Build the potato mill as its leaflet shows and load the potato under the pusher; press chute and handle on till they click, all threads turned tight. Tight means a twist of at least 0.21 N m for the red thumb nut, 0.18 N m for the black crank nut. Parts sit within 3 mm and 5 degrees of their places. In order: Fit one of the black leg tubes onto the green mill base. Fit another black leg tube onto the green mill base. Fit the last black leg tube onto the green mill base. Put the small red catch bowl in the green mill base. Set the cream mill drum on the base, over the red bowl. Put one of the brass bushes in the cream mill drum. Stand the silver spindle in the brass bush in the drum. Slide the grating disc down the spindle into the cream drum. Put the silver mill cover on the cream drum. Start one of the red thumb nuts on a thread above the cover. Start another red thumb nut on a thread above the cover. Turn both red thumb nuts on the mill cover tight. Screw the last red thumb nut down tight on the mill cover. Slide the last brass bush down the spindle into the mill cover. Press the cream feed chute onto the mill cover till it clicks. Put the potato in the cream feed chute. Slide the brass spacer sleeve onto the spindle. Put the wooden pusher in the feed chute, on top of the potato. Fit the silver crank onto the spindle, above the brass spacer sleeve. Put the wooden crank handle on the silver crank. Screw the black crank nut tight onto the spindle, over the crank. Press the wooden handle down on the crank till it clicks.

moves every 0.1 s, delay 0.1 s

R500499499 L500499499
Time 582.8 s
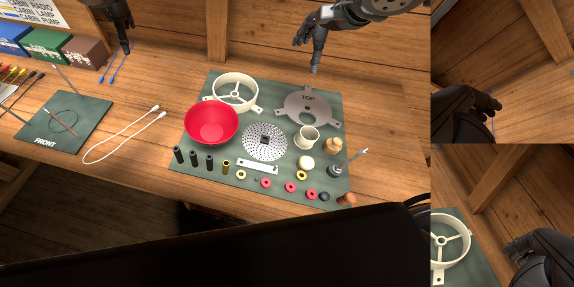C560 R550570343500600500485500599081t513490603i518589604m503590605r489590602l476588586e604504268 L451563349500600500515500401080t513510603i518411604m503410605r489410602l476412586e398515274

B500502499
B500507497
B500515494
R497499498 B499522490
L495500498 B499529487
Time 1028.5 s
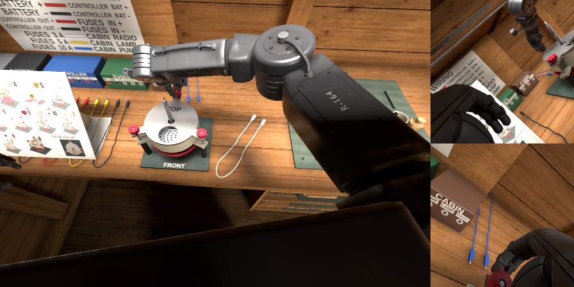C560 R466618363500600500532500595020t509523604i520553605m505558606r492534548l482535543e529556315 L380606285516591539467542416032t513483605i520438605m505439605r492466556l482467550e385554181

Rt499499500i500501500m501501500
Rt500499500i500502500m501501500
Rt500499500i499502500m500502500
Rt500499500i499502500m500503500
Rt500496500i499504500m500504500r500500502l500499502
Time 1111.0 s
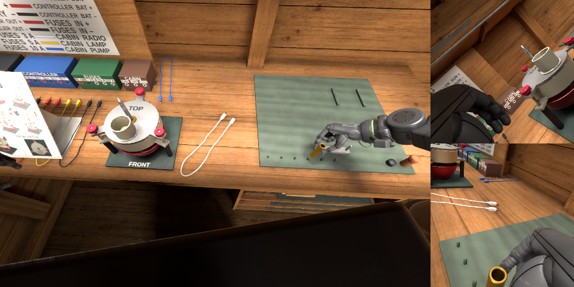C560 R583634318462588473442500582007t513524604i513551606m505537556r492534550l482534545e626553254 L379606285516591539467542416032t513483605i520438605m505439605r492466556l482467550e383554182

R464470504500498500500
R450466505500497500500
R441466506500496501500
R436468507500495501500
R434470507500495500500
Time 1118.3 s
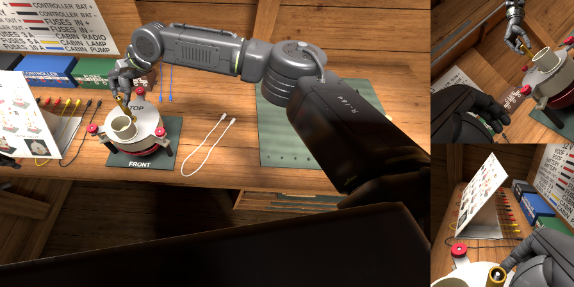C560 R434602337477589460415502553007t514524605i513551606m505537556r491535550l482534545e534562316 L380606285516591539467542416032t513483605i520438605m505439605r492466556l482467550e384553181

R501514499
hold
R501503499t499508498i500493498
hold
hold
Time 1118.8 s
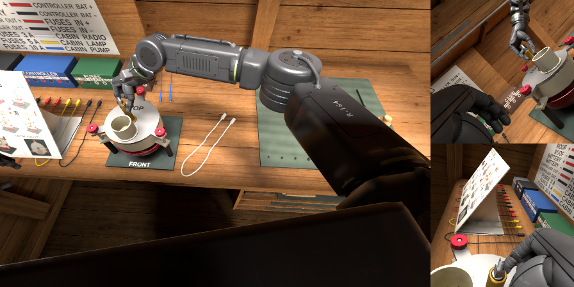C560 R434607337477589460415502553007t513524605i513551606m505537556r491535550l482534545e534565315 L380606285516591539467542416032t513483605i520438605m505439605r492466556l482467550e384554182

Rt500506499i501495499
Rt500502500i500498500
Rt500499500i500501500
Rt500499500
Rt500498500i500502500
Rt500498500i499502500
Rt500495499i499507499m500500501r500500501l500500501
Rt500492499i500510499m500501503
Rt500495499r500500502l500500502
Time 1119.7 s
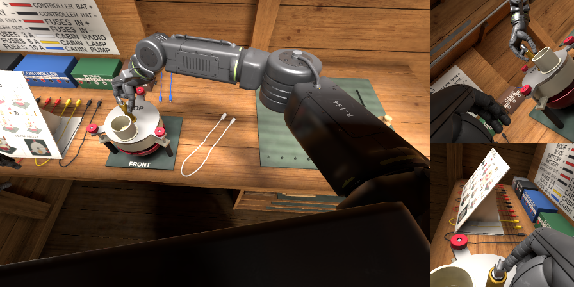C560 R434607337477589460415502553014t513519605i512556606m505537556r491535550l482534546e534565315 L380606285516591539467542416032t513483605i520438605m505439605r492466556l482467550e384553182

Rt500498500m500501503
Ri500501500m500499504r500500502
Rl500500501
R502498499r500500502l500500501
R503494501m500500501
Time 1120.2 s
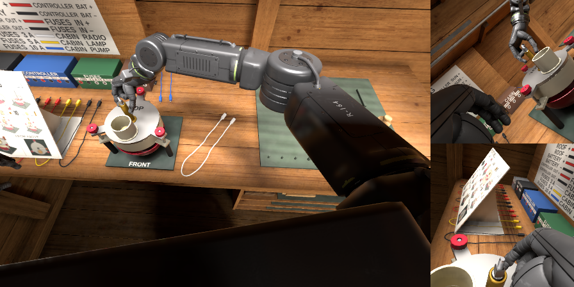C560 R434607337477589460415502553021t513516604i513563605m505537561r491535553l481534548e534565315 L380606285516591539467542416032t513483605i520438605m505439605r492466556l482467550e384553182

R505487504l501500501
R506480508r500500501
R507475510
R507477509r500499501e500487502
R506482506l500499501e499489502
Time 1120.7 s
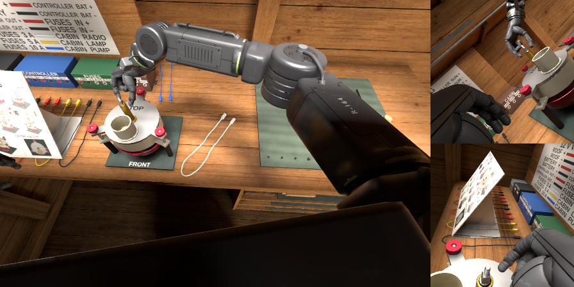C560 R435601340477589461415502553021t513516604i513563605m505537562r491535554l482534549e535563316 L380606285516591539467542416032t513483605i520438605m505439605r492466556l482467550e384554182

R504489503e498493501
Rr500499501e499496500
R502497500
hold
hold
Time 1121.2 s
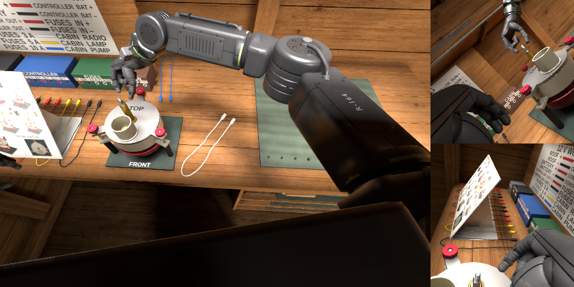C560 R436598342477589461415502553021t513516604i513563605m505537562r491533556l482533550e535560316 L380607285516591539467542416032t513483605i520438605m505439605r492466556l482467550e384554182

hold
Rt500499500i500501500m500500501
Rt500494501i501508501m499501510
Rt500484501i504517501m499512529
Rt500478499i505520500m499537540
Rt500480498i504516499m500549532
Rt500487498i504511498m501536514
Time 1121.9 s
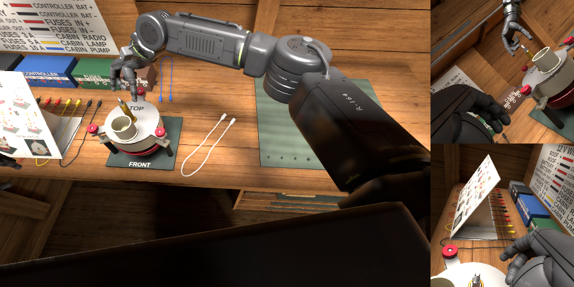C560 R436597342477589461415502553058t513499605i517582606m504557599r491533556l482533550e535560316 L380607285516591539467542416032t513483605i520438605m505439605r492466556l482467550e384554182

Rm501522502
Rm501509499
hold
hold
hold
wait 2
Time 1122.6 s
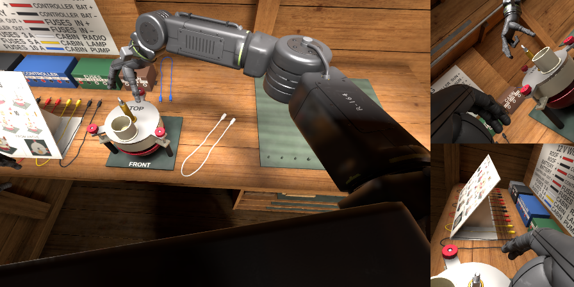C560 R436597342477589461415502553081t513490603i520589604m505589605r491533556l482533550e535560316 L380606285516591539467542416032t513483605i520438605m505439605r492466556l482467550e384554182

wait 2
R510494499t500507501i500495501m500497500
R521490500t500512501i500489501m500491500
R539489503500502500500t500515501i500486501m500488500
R555491506500505499500t500513500i500488500m500488500
R566495508500508498500t500511500i500489500m500488500
R571498510500510497500i500496500m500489500e564491498
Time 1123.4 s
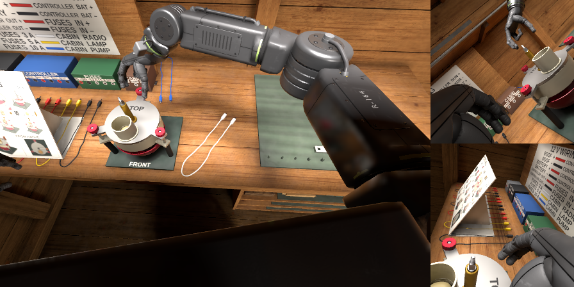C560 R449595343476589462417502556056t513506605i520573605m505576605r491533556l482533550e552558318 L380607285516591539467542416032t513483605i520438605m505439605r492466556l482467550e384554182

R573501511500512496500i500496500m500495500
R573503512500513495500i500500499m500501500
R572505513500515495500t500511499i500495500m500497500r500500499
R572506514500516494500t500501500i500498500m500497500r500501500
R572507515500516494500t500508499i500494500m500494499r500500499
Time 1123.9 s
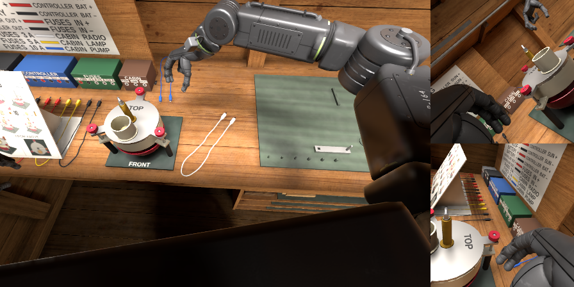C560 R478595348474591467430506571039t513516604i520567605m505568605r491533555l482533550e577555314 L379606285516591539467542416032t513483605i520438605m505439605r492466556l482467550e384554182

R572507515500517494500t500495500i501500500m500499500r500500501e546494479
R572508515500518494500i500501500r501500500e545494476
R572508514500519494500r500500501e543494474
R572509513500519494500m500501500r500501500e540495473
R572509512500520494500r499500500
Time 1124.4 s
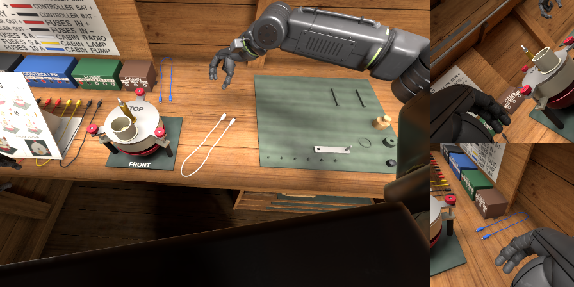C560 R508599355474593474451510587041t513512604i520566605m505566605r492534556l482533550e596554303 L379607285516591539467542416032t513483605i520438605m505439605r492466556l482467550e383554182

R572509511501520493500
R572510509501521493500
R572510508501521493500
R572511506500521493500r501500500
R572511505500521493500
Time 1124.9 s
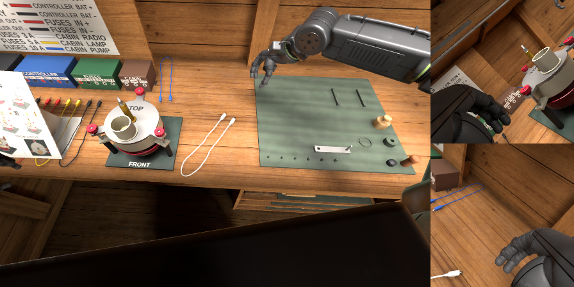C560 R535603360475595482476512596042t513512604i520567605m505567605r491534556l482533550e607553294 L379606285516591539467542416032t513483605i520438605m505439605r492466556l482467550e383554182

R571511503501521493500
R571512502501521493500e520498472
R571512500501521493500e517498474
R571512498501521493500e515498475
R571513497501521493500
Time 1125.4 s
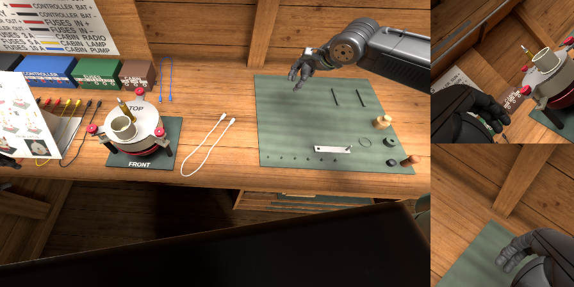C560 R567608362481598490511512599042t513512604i520567605m505567605r492534556l482533550e617554280 L379606285516591539467542416032t513483605i520438605m505439605r492466556l482467550e383554182

R571513495501520493500
R570514494501520493500
R570514493501519493500
R570514493501519494500
R570515492501518494500
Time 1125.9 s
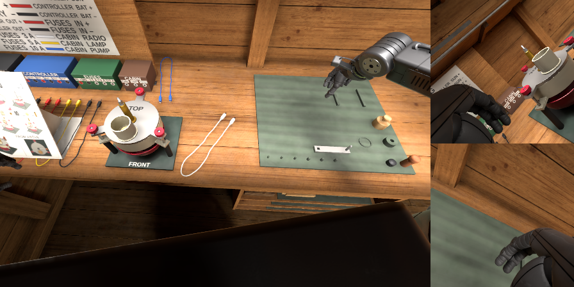C560 R597614360488599496540509591042t513512604i520567605m505567605r492534556l482533550e621554270 L379606285516591539467542416032t513483605i520438605m505439605r492466556l482467550e383554182

R570515492500518494500
R570516491500516494500
R569516492501515495500
R569518493501514495500
R569518494501514495500
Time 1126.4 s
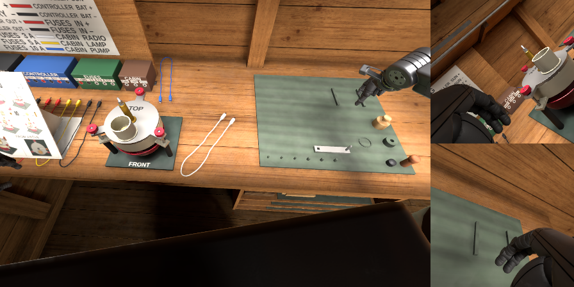C560 R626621357494600499561505579042t513512604i520567605m505567605r492534556l482533550e623555267 L379606285516591539467542416032t513483605i520438605m505439605r492466556l482467550e383554182

R569520495501513495500
R567522497501511496500
R561523499500507497500e490508521
R553523500500504498500
R539520501501502498500
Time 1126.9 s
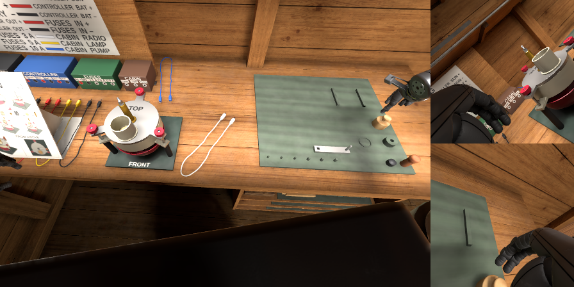C560 R652630356498600499572502569042t513512604i520567605m505567605r492534556l482533550e621558271 L379606285516591539467542416032t513483605i520438605m505439605r492466556l482467550e383554182

R526517501
R513511501
hold
hold
hold
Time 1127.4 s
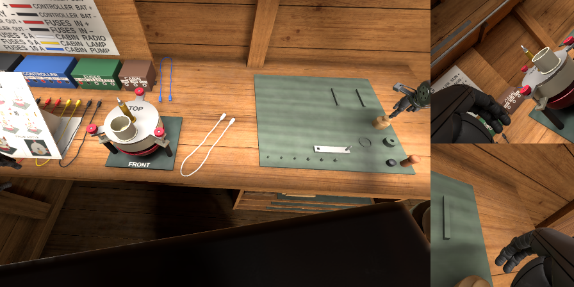C560 R663636356499600500573501568042t513512604i520567605m505567605r492534556l482533550e617562277 L379606285516591539467542416032t513483605i520438605m505439605r492466556l482467550e383554182

hold
hold
hold
R498500499
hold
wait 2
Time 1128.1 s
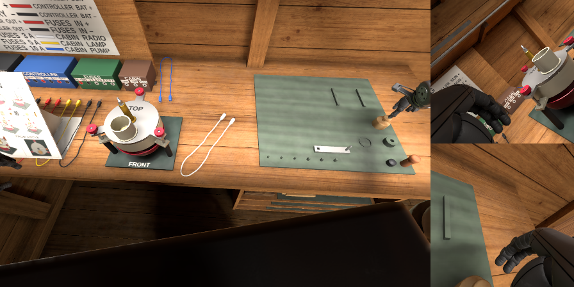C560 R663637356500600500573500568042t513512604i520567605m505567605r492534556l482533550e617562278 L379606285516591539467542416032t513483605i520438605m505439605r492466556l482467550e383554182

hold
R500504499
R500509498
R500514498
R500517498
R500516498
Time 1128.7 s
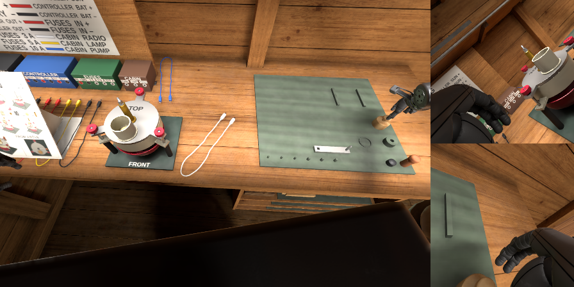C560 R663640356500600500573500568042t513512604i520567605m505567605r492534556l482533550e616564279 L379606285516591539467542416032t513483605i520438605m505439605r492466556l482467550e383554182

R500514499
R500508499
hold
hold
Rt500503500i500497500m500497500
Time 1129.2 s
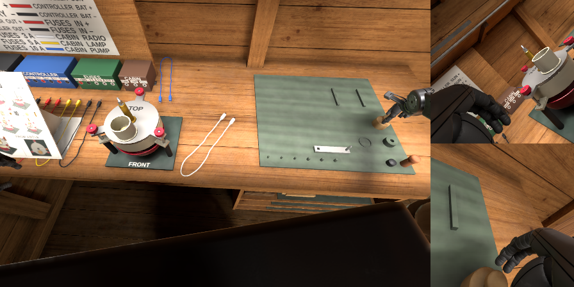C560 R663645356500600500573500568042t513512604i520567605m505567605r492534556l482533550e614567281 L379606285516591539467542416032t513483605i520438605m505439605r492466556l482467550e383554182

Rt500505500i500495500m500495500
hold
Rt500504500i500495500m500495500
Rt500504500i500495500m500495500
Ri500495500m500495500
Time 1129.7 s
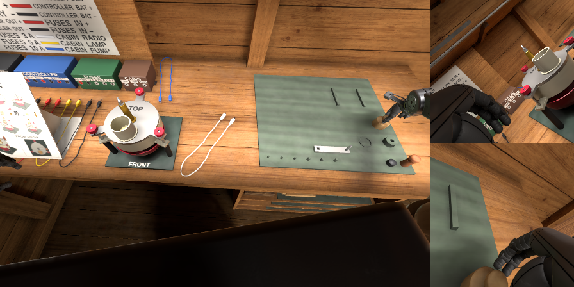C560 R663645356500600500573500568029t513518604i520560605m505560605r492534556l482533550e614567281 L379606285516591539467542416032t513483605i520438605m505439605r492466556l482467550e383554182

Rt500504500i500495500m500495500
Rt500504500i500495500m500495500
Rt500501500i500495500m500495500
Rt500502500i500499500m500499500
Rt500507499i500498499m500498499r500500498l501500499
Rt500509498l501500498
R500498499t501510498i499496499m500496498r500500497
R500491499m500495498l500500498
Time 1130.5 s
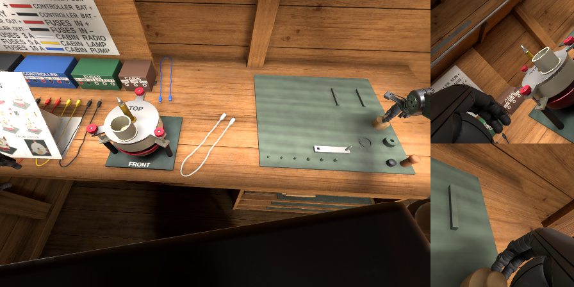C560 R663644356500600500573500568022t513521604i520555605m505556606r492534554l483533548e615567281 L379606285516591539467542416032t513483605i520438605m505439605r492466556l482467550e383554182

R500484499i499495499r500500498l500500498
R500479499r499500498
R500479498r499500498l500500498
R499485499500500500500
Rr500501498l500501498
